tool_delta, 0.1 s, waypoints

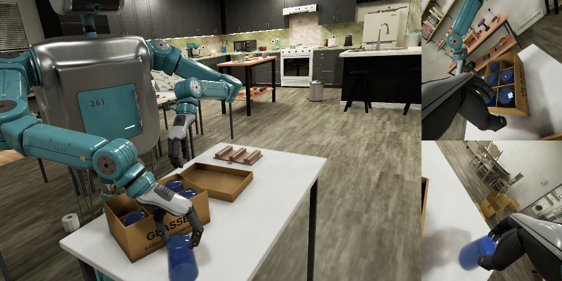R -103 402 514, 0 100 0, 97 0 -22, 45, tips 15 16 124, 21 76 126, 4 76 126. L -120 340 809, 3 100 1, 26 -1 97, 51, tips 15 -13 125, 21 -79 125, 4 -79 125. Base. Camera 498, -3 33 94, 100 8 0

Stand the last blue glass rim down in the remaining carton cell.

R503497474501500499486t501519497i499489498m501493499 L483540525500502515499t500500500i501500500m500501500 B500500500
